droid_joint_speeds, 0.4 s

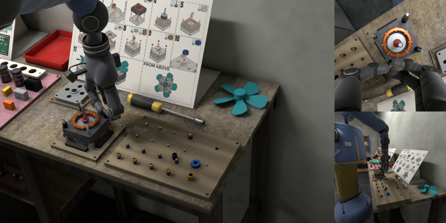R joints 112 17 -114 111 -67 14 67, 669 22 49, 0 -1 -100, -43 90 0, 1, tips 0 -14 159, 15 12 161, -15 8 159. Torso joints 576. Camera 787 -917 766, 2 79 -62, 99 -9 -7

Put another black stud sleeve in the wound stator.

[0.00, 0.00, 0.00, 0.00, 0.00, 0.00, 0.00, 0.95, 0.000, -0.014, 0.002, 0.000, 0.020, 0.003, 0.000, 0.012, 0.000, 0.000]
